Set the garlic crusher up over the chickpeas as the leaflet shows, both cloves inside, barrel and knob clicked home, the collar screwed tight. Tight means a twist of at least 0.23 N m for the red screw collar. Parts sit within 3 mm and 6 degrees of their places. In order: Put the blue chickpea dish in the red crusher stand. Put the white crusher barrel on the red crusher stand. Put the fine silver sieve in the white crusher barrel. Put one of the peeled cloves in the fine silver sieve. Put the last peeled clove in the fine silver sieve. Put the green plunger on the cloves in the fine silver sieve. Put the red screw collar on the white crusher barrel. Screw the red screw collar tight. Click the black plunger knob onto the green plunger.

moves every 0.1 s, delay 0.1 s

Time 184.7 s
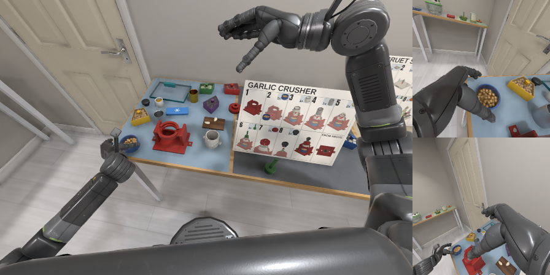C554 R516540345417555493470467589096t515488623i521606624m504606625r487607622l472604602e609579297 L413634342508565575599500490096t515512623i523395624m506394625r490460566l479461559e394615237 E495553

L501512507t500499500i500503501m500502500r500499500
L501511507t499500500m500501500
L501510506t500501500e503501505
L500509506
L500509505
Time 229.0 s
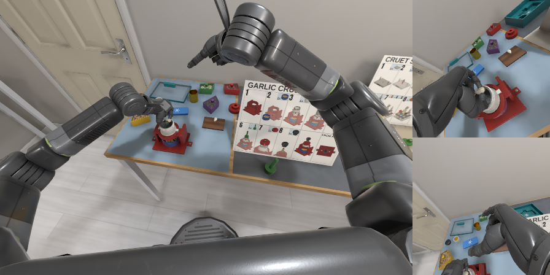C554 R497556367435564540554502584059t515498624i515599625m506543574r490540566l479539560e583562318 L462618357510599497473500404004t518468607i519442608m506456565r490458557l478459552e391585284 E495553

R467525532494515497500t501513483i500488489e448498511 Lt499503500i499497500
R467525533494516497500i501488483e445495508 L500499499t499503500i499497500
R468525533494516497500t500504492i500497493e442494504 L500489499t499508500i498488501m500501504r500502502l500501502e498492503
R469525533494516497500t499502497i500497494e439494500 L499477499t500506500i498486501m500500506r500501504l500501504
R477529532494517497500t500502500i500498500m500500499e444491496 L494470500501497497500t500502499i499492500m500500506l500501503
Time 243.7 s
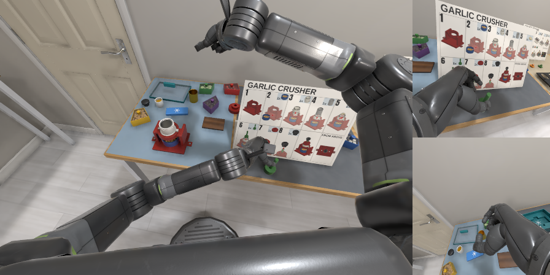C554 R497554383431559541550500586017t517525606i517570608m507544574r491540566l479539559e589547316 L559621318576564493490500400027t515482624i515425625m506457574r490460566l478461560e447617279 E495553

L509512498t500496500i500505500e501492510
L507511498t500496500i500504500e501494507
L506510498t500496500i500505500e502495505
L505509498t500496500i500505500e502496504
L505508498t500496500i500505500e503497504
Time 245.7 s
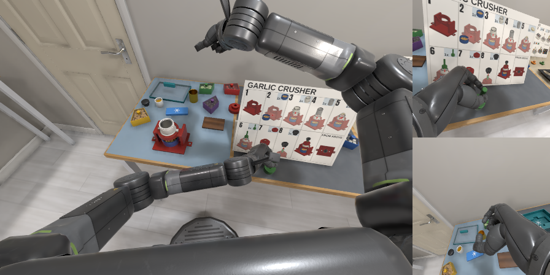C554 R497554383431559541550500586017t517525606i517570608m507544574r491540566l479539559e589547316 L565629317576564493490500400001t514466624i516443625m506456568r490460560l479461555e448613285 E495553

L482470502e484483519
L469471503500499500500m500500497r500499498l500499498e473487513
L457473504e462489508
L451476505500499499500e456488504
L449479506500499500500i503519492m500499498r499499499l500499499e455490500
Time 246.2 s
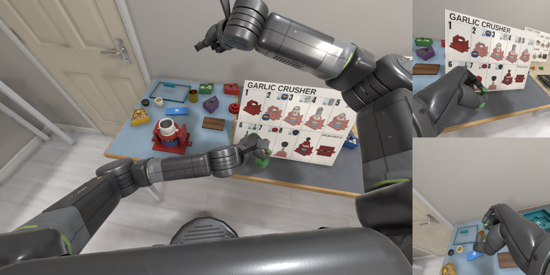C554 R497554383430559541550500586017t517525606i517570608m507544574r491540566l479539559e589547316 L551615319576564494491500400001t515466624i516443625m506456564r490459557l479460552e438606292 E495553

L450479506500498500500e456492495
L450479505e456489494
L450479505500499500500r500498499l500499499e453484493
L450479506500499500500e453480492
L450479506500499500500e454478489
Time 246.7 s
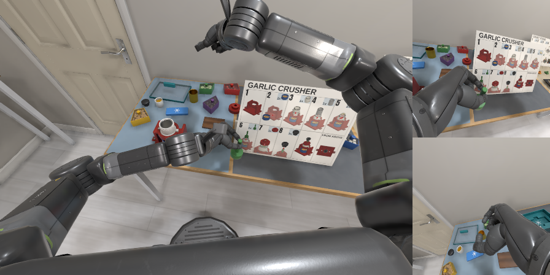C554 R498554383430559541550500586017t517525606i517570608m507544574r491540566l479539559e590547316 L526605323577564496494500400002t515466624i516443625m506455562r490457556l478458551e415600290 E495553

L449479506500499500500e453475486
L450479505500498500500e453474482
L451479506e456471479
L451479506500499500500e459469476
L453480505500499500500e461470473
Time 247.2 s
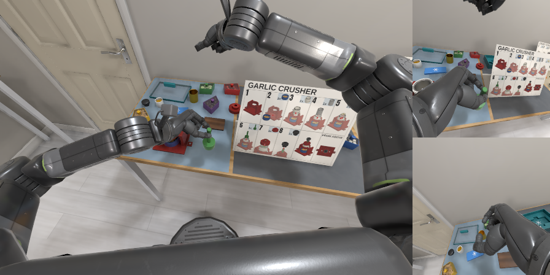C554 R498554383431559541550500586017t517525606i517570608m507544574r491540566l479539559e590547316 L500595327577564498497500400002t515466624i516443625m506455562r490457556l478458551e391587282 E495553

L455481505500499500500e466471472
L465485504500499500500e475477476
L476489503
L488494501
hold
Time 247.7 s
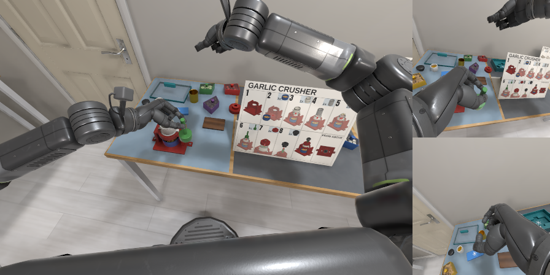C554 R498554383431560541550500586017t517525606i517570608m507544574r491540566l479539559e590547316 L482587329577564499499500400002t515466624i516443625m506455562r490457556l478458551e376575270 E495553

L501499499
Lt504479492
hold
hold
L502499499
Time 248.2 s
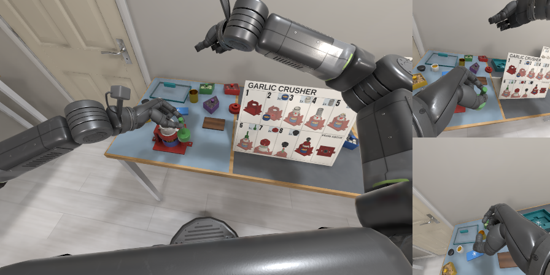C554 R498554383431560540550500586017t517525606i517570608m507544574r491540566l479539559e590547316 L481587329577564499499500400002t515466624i516443625m506455562r490457556l478458551e375574269 E495553

L503500499
hold
hold
hold
B501502499
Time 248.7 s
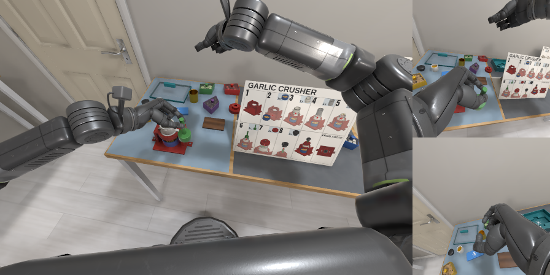C554 R498554383431560541550500586017t517525606i517570608m507544574r491540566l479539559e590547316 L482587329577564499499500400002t515466624i516443625m506455562r490457556l478458551e376574269 E495553

B504510495
B508521488
B512532482
B516541477
B519549473
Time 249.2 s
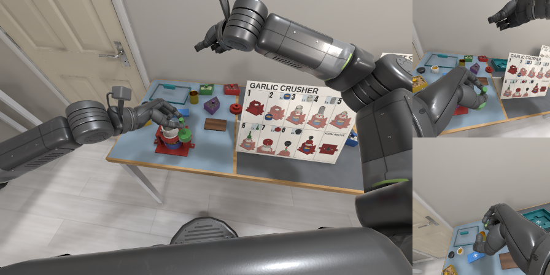C554 R497554383430559541550500586017t517525606i517570608m507544574r491540566l479539559e589547316 L481587330577564499499500400002t515466624i516443625m506455562r490457556l478458551e376574268 E495553

B522555469
B523559467
B524561466
B524561466
B524559466
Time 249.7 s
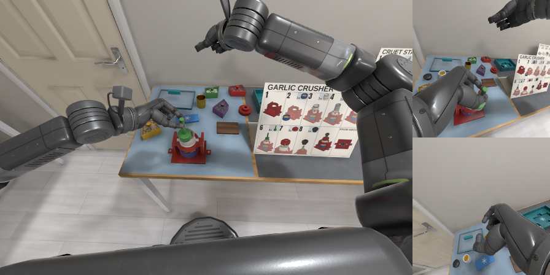C554 R498554383431559541550500586017t517525606i517570608m507544574r491540566l479539559e592547316 L482587330577564499499500400002t515466624i516443625m506455562r490457556l478458551e379574267 E495553

L500499499 B521553470
B519548473
B515540478
B511530483
B507518490
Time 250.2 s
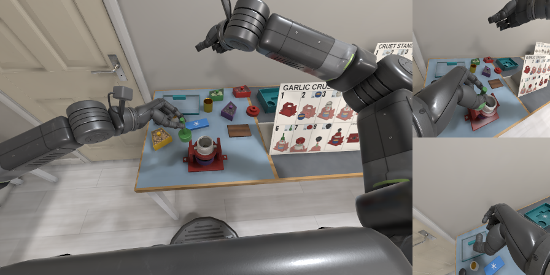C554 R498554383431560540550500586017t517525606i517570608m507544574r491540566l479539559e593547315 L482588329577564499499500400002t515466624i516443625m506455562r490457556l478458551e379574268 E495553

B503508495
hold
hold
hold
hold
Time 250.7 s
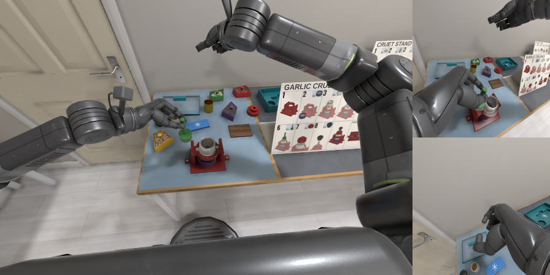C554 R498554383430559541550500586017t517525606i517570608m507544574r491540566l479539559e590547315 L482587329577564499499500400002t515466624i516443625m506455562r490457556l478458551e375574270 E495553

hold
hold
hold
hold
hold
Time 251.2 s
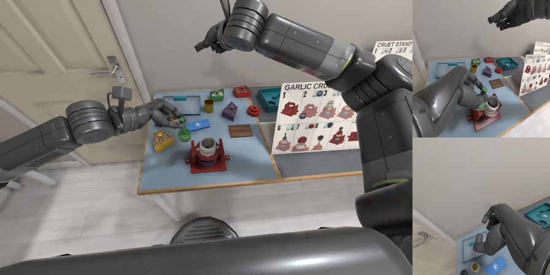C554 R498554383431560540550500586017t517525606i517570608m507544574r491540566l479539559e590547315 L482587329577564499499500400002t515466624i516443625m506455562r490457556l478458551e376574269 E495553

hold
Rt500499501i500501502m500500501
Rt501494509i500508510m499501512
Rt501482516i501522516m498513533
Rt501471515i505530513m499543547
Rt498472507i506521505m501557535
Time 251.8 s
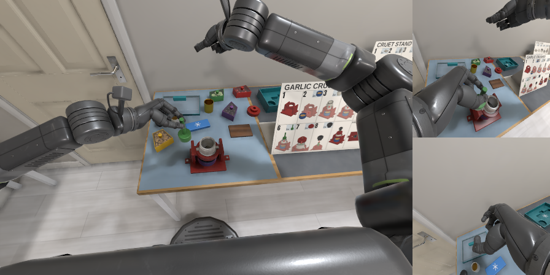C554 R498554383431560541550500586031t518517617i516581620m505545591r491540566l479539559e590547316 L482587329577564499499500400002t515466624i516443625m506455562r490457556l478458551e376574269 E495553

Ri505508500m502540514
Rt498492498i503504499m501524501
Rt499497499
hold
hold
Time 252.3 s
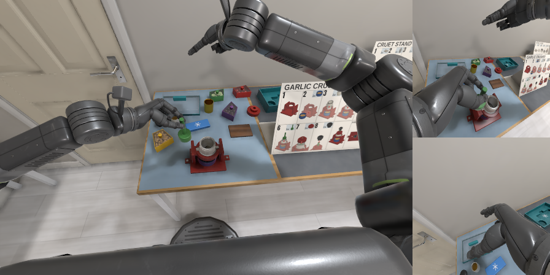C554 R498554383431560541550500586096t516488623i523604625m506605626r491540566l479539559e590547316 L482587329577564499499500400002t515466624i516443625m506455562r490457556l478458551e376574269 E495553

R509508502497503498500t500504502i500498501 L514500500
R519519505494505495500t500509502i500497501m500497500r500500499l500500499 L528502501
R530530509491508492500t500502501m500498500r499500500l500500501 L543504502499500501500
R536535510489510491500t500503501l500501500 L547507502
R538537510488511491500t500498500m500498500r500500501l500500501e506503497 L537512500500499501500
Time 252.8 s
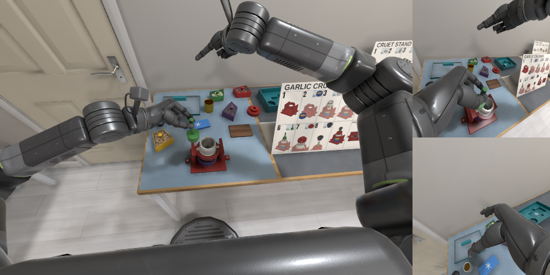C554 R505562385437567540556503583095t515493624i524602625m506605625r490540565l479539559e592548315 L491589330577564499498499400002t515466624i516443625m506455562r490457556l478458551e383579278 E495553

R538538510488510490500e504504498 L521517499
R537538510489510490500e502505499 L507512499
R536539510488511489500e500506500
R536537512488511490500e496505502
R536538512488511490500e492507504 L499499499
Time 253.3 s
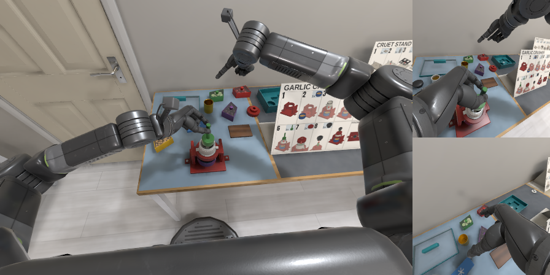C554 R524583391457584534571508570096t515491624i524602626m506603625r490540566l478539560e593551314 L502595330576565499499499400002t515466624i516443625m506455562r490457556l478458551e392586284 E495553

R537539512488511490500e491508504
R537540512488510489500e488509505
R536539511489510489500e486509506
R537539511489511490500
R537538512489511490500
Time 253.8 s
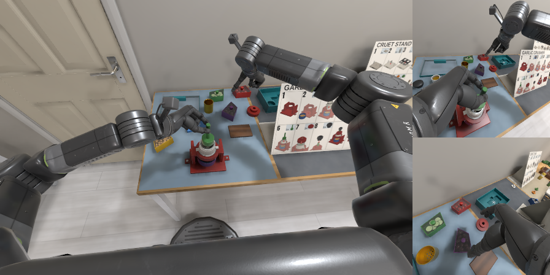C554 R544604397479596520584507553096t515491624i524602626m506603625r490540566l478539560e588555316 L502595330576565499499499400002t515466624i516443625m506455562r490457556l478458551e392586283 E495553

R536537512489511490500
R535540512489510490500
R530540510490509491500
R520535506494506494500
R510527502498503497500
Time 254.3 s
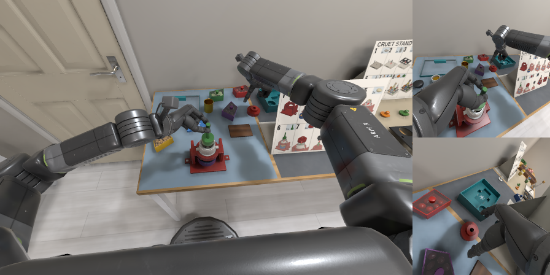C554 R563625402497600502593502536096t515491624i524602626m506603625r490540566l478539560e573563320 L502594330576565499499499400002t515466624i516443625m506455562r490457556l478458551e392586283 E495553

R503514500
hold
hold
hold
R500499499
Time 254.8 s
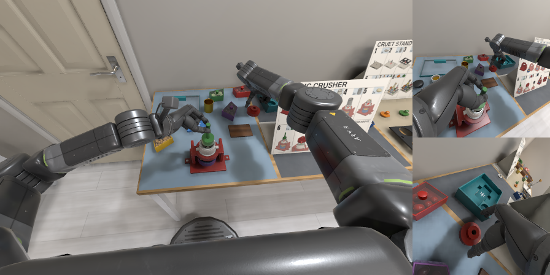C554 R566633403500600500594500533096t515491624i524602626m506603625r490540566l478539560e567567320 L502594330576565499499499400002t515466624i516443625m506455562r490457556l478458551e392586283 E495553

hold
hold
R501499499 L499499499
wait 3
L500502499
L499506499501500501500
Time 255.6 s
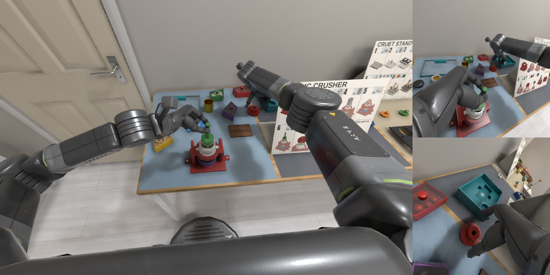C554 R566633403500600500594500533096t515491624i524602626m506603625r490540566l478539560e567567320 L501594330576565499499499400002t515466624i516443625m506455562r490457556l478458551e392586283 E495553

L499509498
L500510499t504479492
L500514499e499504495
L500517499
L500517499
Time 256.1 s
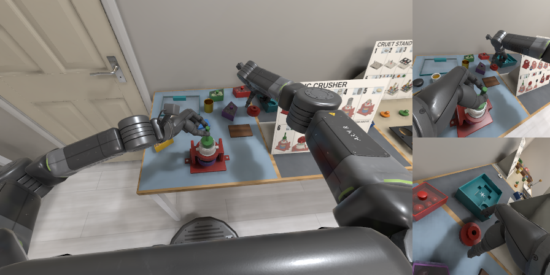C554 R566633403500600500594500533096t515491624i524602626m506603625r490540566l478539560e567567320 L501600330576565499499500400002t516466624i516443625m506455562r490457556l478458551e392588281 E495553

L500515499
L500512499
L500509499
L500505499
hold
